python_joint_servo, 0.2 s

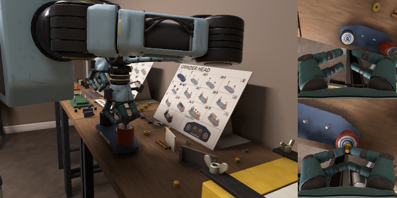R joints 88 40 -99 141 -99 85 10, 270 -89 96, 0 0 -100, 2 -100 0, 9, tips 19 -12 109, 19 13 109, -19 7 108, -19 -6 108. L joints 103 42 -97 133 -82 85 1, 320 97 167, 0 0 -100, 2 -100 0, 16, tips 19 16 109, 19 -16 109, -19 -16 109, -19 16 109. Torso joints 734. Base. Camera -129 -654 334, 66 72 -21, 74 -67 3
right.servo_j([1.536, 0.702, -1.729, 2.458, -1.734, 1.477, 0.178])
right.gripper.move(0.009)
right.move_thumb(0.019, -0.012, 0.109)
right.move_index(0.019, 0.013, 0.109)
right.move_middle(-0.019, 0.007, 0.108)
right.move_ring(-0.019, -0.006, 0.108)
left.servo_j([1.798, 0.740, -1.685, 2.321, -1.425, 1.487, 0.012])
left.gripper.move(0.016)
left.move_thumb(0.019, 0.016, 0.109)
left.move_index(0.019, -0.016, 0.109)
left.move_middle(-0.019, -0.016, 0.109)
left.move_ring(-0.019, 0.016, 0.109)
torso.move(0.734)
base.move(0.000, 0.000, 0.000)

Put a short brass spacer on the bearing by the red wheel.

right.servo_j([1.516, 0.700, -1.755, 2.451, -1.774, 1.464, 0.178])
right.gripper.move(0.000)
right.move_thumb(0.019, -0.010, 0.108)
right.move_index(0.019, 0.010, 0.107)
right.move_middle(-0.019, 0.005, 0.107)
right.move_ring(-0.019, -0.005, 0.107)
left.move_index(0.019, -0.016, 0.110)
